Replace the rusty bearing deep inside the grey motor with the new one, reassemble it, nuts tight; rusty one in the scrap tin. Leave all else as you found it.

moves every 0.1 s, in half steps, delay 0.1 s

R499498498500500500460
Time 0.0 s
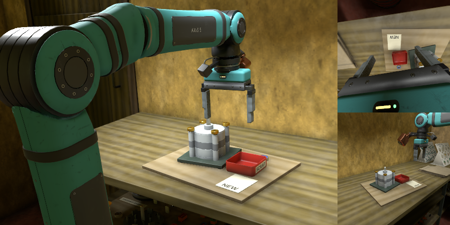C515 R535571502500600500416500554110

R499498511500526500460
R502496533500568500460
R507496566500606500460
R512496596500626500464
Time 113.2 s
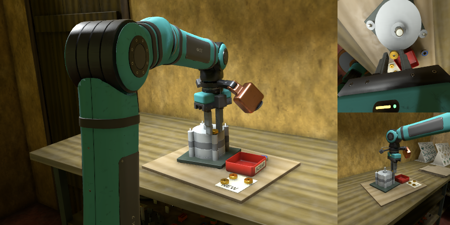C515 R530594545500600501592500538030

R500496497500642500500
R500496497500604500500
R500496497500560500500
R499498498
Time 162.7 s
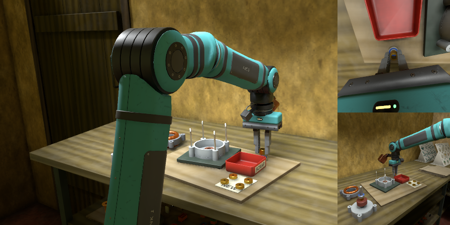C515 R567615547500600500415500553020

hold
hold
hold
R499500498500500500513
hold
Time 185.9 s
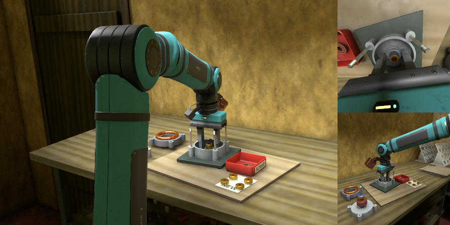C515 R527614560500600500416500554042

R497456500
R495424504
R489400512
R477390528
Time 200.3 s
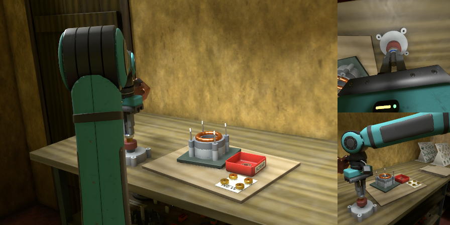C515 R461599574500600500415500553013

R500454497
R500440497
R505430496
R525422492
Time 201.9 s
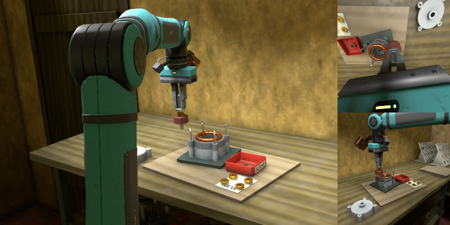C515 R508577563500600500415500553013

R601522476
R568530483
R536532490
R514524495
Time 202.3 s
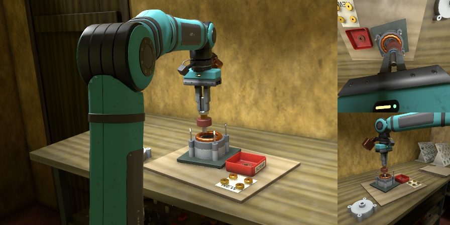C515 R526581560500600500415500553013

R503516497
R500508497
hold
hold
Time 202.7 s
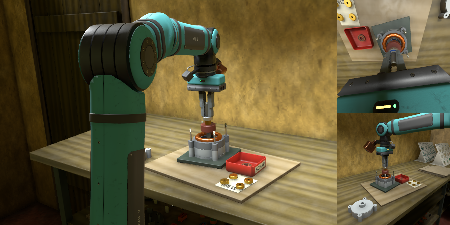C515 R527585559500600500415500553013

hold
hold
R499502498
R499510498
R499518498
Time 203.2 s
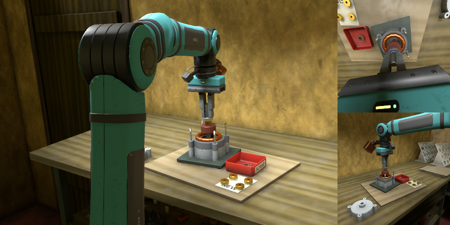C515 R527586559500600500415500553013

R500520497
R500520497
R500516497
R500512497
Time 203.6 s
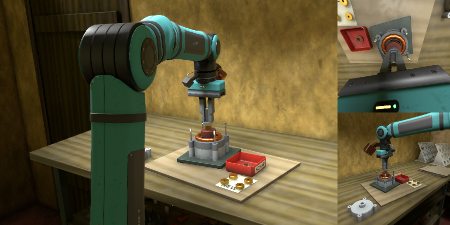C515 R527589559500600500415500553013

R500508497
R500504497
hold
hold
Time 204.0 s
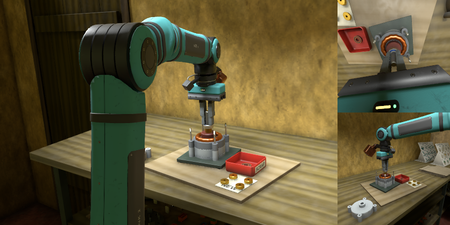C515 R527591559500600500415500553013

hold
R500502497
R500508497
R500514497
R499516498
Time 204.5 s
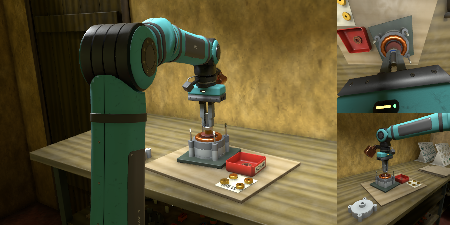C515 R527593559500600500415500553013

R499518498
R499518498
R500522497
R500528497
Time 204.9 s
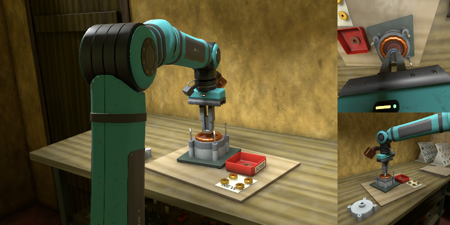C515 R527595559500600501415500553013

R500530497
R500536497
hold
hold
hold
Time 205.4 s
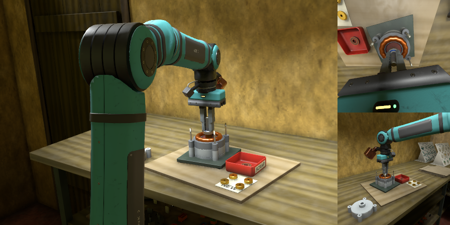C515 R527596559500600501415500553013

R500518497
R500504497497500500515
R500500497
hold
hold
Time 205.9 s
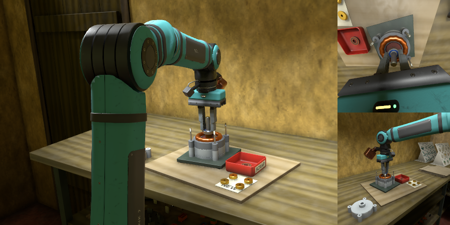C515 R527596560500600500415500553028

R499496496
R499480496
R497458497
R492428499
R479410503
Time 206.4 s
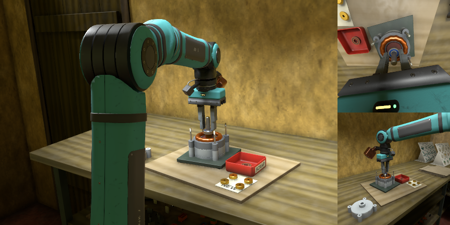C515 R527593559500600500415500553028

R444420509
R408442516500500500516
R381470524
R366488526
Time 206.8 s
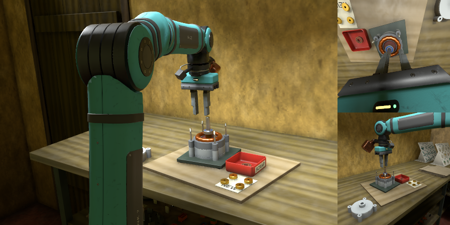C515 R517581561501600500415500553042

R364500526
R364506526
R364512526
R366520526
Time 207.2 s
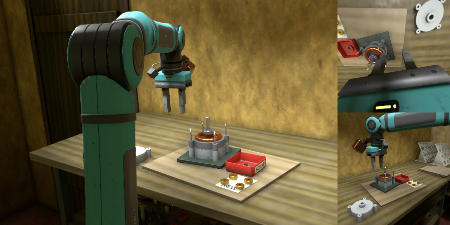C515 R496581566501600500415501553044

R368532525
R372544524
R382562523
R395578520
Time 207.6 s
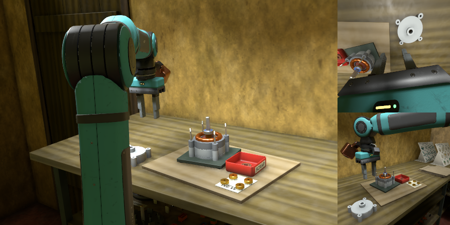C515 R477586570501600500415501553044

R420590514
R444592509
R469578503
R483558502
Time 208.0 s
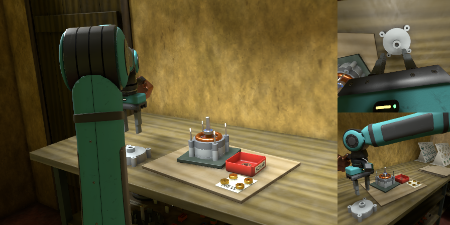C515 R462601573501600500415501553044

R493536498
R499520498
R500510497
hold
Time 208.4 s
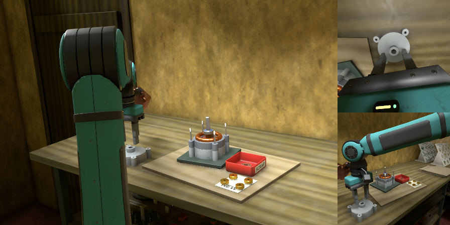C515 R461608573500600500415500553044

hold
hold
hold
R500504497
R500512497
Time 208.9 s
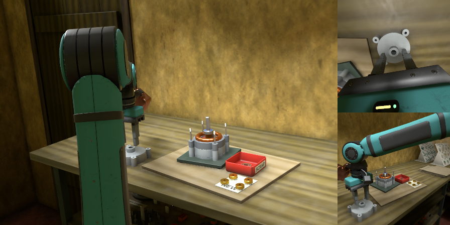C515 R461608573500600500415500553044

R500522497
R502528499
R502526499
R502522499
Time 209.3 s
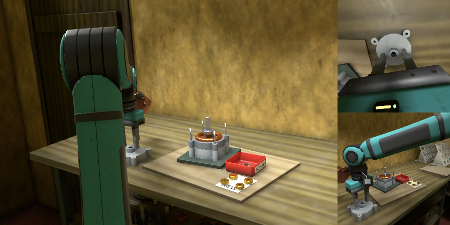C515 R461612573500600500415500553044

R500512497
hold
hold
hold
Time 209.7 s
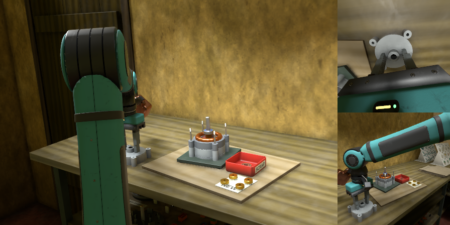C515 R461615574500600500415500553044

R500498497501500502460
R500498497501500502460
R500496497500500500469
hold
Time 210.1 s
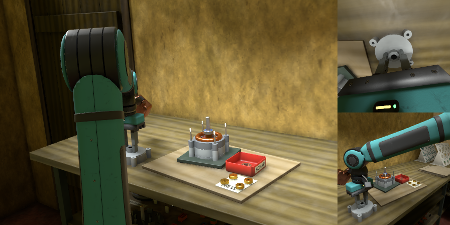C515 R461615573500600500415500553029

R500494497
R502478499
R503454497
R507422496
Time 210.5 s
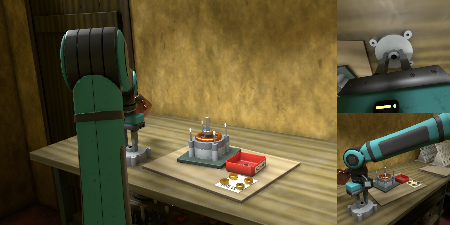C515 R461613574500600500415500553029

R513394494
R525376492
R539368490
R558372484
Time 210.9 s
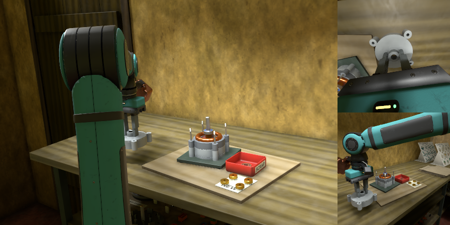C515 R463598573500600500415500553029

R575380482
R594396477
R607410476
R618428471
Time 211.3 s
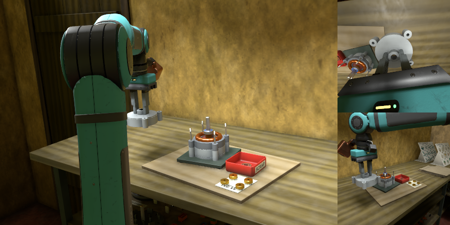C515 R477578570500600500415500553029

R627442469
R634458468
R637470468
R640482469
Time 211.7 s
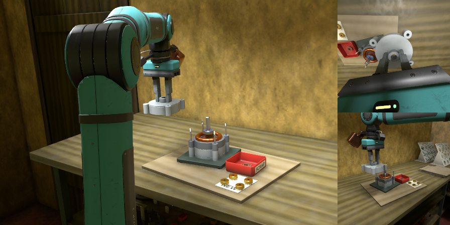C515 R498571565500600500415500553029

R637490468
R630498469
R614506472
R589512478
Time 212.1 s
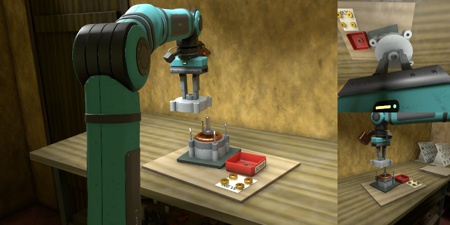C515 R519570561500600500415500553029

R561516484
R535514491
R516510494
R506506498
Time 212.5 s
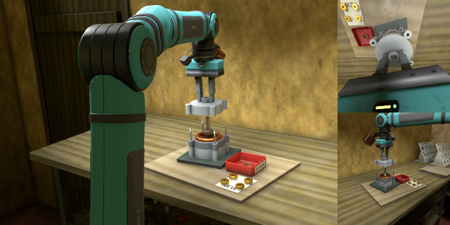C515 R527573559500600500415500553029

hold
hold
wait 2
R497504497
R497512497
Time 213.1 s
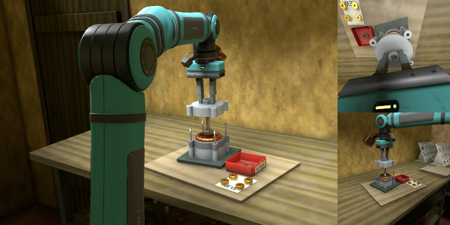C515 R527574559500600500415500553029

R497522497
R500528497
R500530497
R500532497
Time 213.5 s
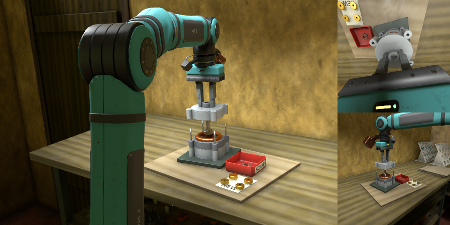C515 R527577559500600500415500553029

R500530497
R500528497
R500524497
R500522497
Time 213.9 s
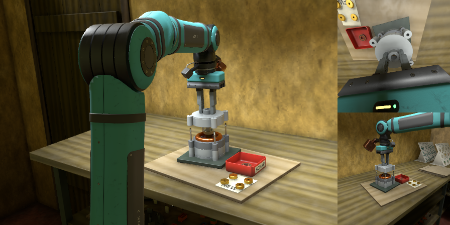C515 R527583559500600500415500553029

R499514498
hold
hold
hold
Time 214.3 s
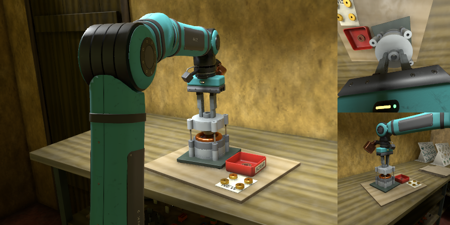C515 R527586559500600500415500553029

hold
R500508497
R500522497
R500536497
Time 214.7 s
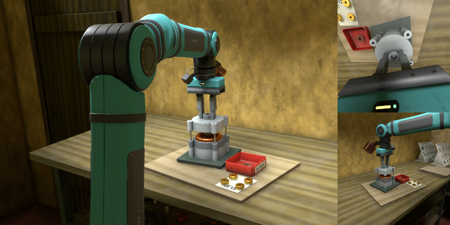C515 R527587559500600500415500553029

R500542497
R500538497
R500532497
R500528497
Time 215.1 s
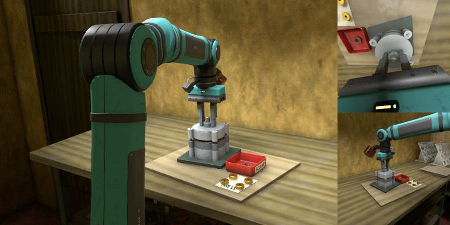C515 R527594559500600500415500553029

R500526497
R500532497
R499538498
R499540498
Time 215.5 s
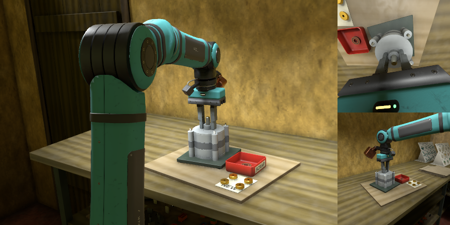C515 R527595559500600501415500553029

hold
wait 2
R500518497
R500502497500500500515
R500500497
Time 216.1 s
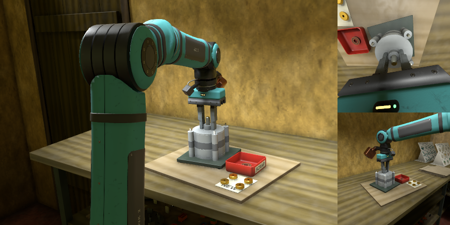C515 R527595559500600500415500553032

R499498498
hold
R499496498
R499476498500502500500
R500454494500504500500
